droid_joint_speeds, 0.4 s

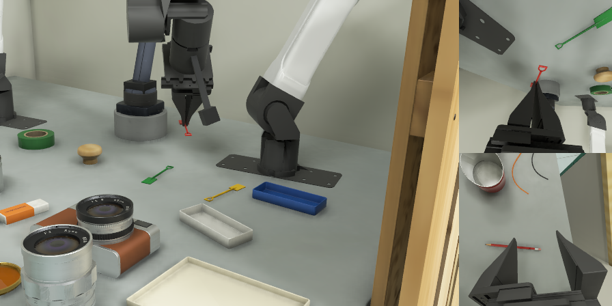R joints -25 -8 118 57 71 78, 352 -328 1016, 35 20 -92, 93 -22 30, 75. L joints 54 -28 138 71 55 -93, 95 146 962, -47 -33 -82, 56 -83 1, 2. Camera 895 567 1218, -87 -37 -33, -40 91 4

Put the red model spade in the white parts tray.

[0.00, 0.00, 0.00, 0.00, 0.00, 0.00, 0.00, -0.51, -0.24, -0.13, -0.33, 0.06, 1.28, 1.00]
